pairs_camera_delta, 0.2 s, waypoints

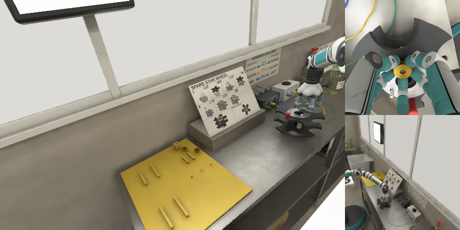R 737 -39 938, 16 86 48, -76 42 -50, 26, tips 0 -20 147, 20 -6 147, 13 17 147, -12 17 147, -20 -6 147. Base. Camera 1489, -16 -86 -48

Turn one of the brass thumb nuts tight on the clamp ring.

position x=+0 y=+1 z=+1 rotation rx=+3.9 ry=+21.1 rz=+11.7 grip=-16 thumb thumb_x=+0 thumb_y=+8 thumb_z=-5 index index_x=-11 index_y=+3 index_z=-6 middle middle_x=-8 middle_y=-10 middle_z=-7 ring ring_x=+7 ring_y=-11 ring_z=-7 little little_x=+12 little_y=+3 little_z=-7 | base forward=+0 left=+0 turn_left=+0.0
